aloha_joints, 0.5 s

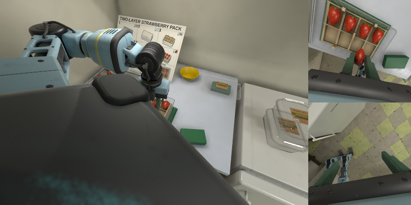R joints 8 109 14 132 105 -79 44, 330 -373 200, 0 0 -100, 0 -100 0, 110. L joints 93 81 -80 137 -95 86 94, 323 331 114, 1 -5 -100, 62 -78 4, 26. Torso joints 463. Base. Head 53 50. Camera 124 62 527, 39 52 -76, 80 -60 0
[1.629, 1.417, -1.388, 2.387, -1.652, 1.493, 1.641, 0.24, 0.145, 1.898, 0.238, 2.302, 1.835, -1.384, 0.776, 1.00, 0.463, 0.000, 0.000, 0.000, 0.928, 0.866]

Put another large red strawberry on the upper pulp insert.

[1.693, 1.325, -1.449, 2.363, -1.681, 1.483, 1.526, 0.22, 0.151, 1.896, 0.237, 2.301, 1.836, -1.387, 0.775, 1.00, 0.462, 0.000, 0.000, 0.000, 0.927, 0.865]
